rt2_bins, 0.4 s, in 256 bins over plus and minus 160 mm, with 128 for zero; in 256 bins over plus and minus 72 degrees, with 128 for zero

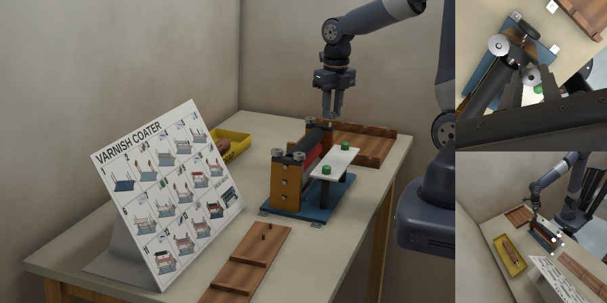R 402 -122 185, 1 0 -100, -58 -82 0, 27. Base. Camera 14 1480 705, 37 -85 -37, -92 -40 2

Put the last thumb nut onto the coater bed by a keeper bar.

0 128 128 125 128 128 128 255 128 128 128
